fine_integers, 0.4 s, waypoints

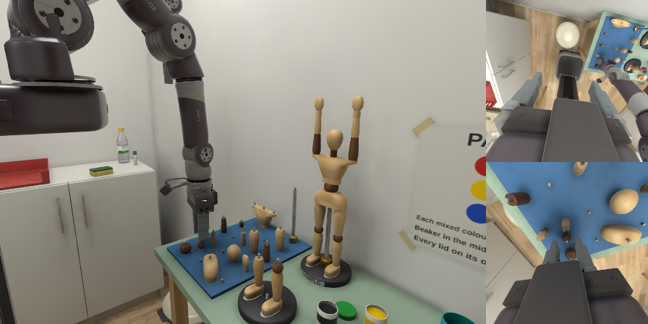R 342 -153 58, 0 0 -100, -21 -98 0, 33. L 401 104 490, 0 0 -100, 0 -100 0, 94. Base. Camera 24 -757 400, 60 77 -21, 79 -61 0
34200,-15273,5768,31206,-3375,-5,3319,40067,10417,49011,-31412,1,34,9400,0,0,0

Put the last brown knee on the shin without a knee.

34203,-15206,2206,31207,-3378,-3,3319,40078,10409,49009,-31412,1,42,9400,-21,-12,0
